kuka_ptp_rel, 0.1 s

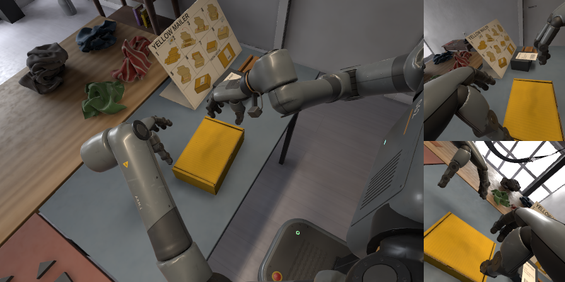R joints 28 30 -43 132 12 -101 55, 488 -53 240, 5 1 -100, 99 10 5, 52, tips 16 11 124, 27 84 125, 6 75 123, -15 77 120. L joints 36 31 -17 96 73 -81 -3, 596 91 215, -26 -30 -92, -68 73 -4, 96, tips 17 13 122, 29 -106 123, 6 -107 125, -18 -107 121. Torso joints 732. Base. Camera 230 311 794, 37 -41 -83, -83 -55 -10

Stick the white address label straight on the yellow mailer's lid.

R: PTP_REL {A1 -0.02, A2 0.01, A3 0.00, A4 0.05, A5 -0.02, A6 -0.02, A7 0.01}
R: GRIP(65.7)
R: SET_thumb({thumb_x 0.0, thumb_y -5.9, thumb_z -0.9})
R: SET_index({index_x 0.3, index_y 4.1, index_z -0.5})
R: SET_middle({middle_x 0.0, middle_y -5.6, middle_z -14.5})
R: SET_ring({ring_x 0.8, ring_y -10.8, ring_z -18.7})
L: PTP_REL {A1 -0.03, A2 0.01, A3 0.01, A4 0.07, A5 -0.01, A6 -0.01, A7 0.03}
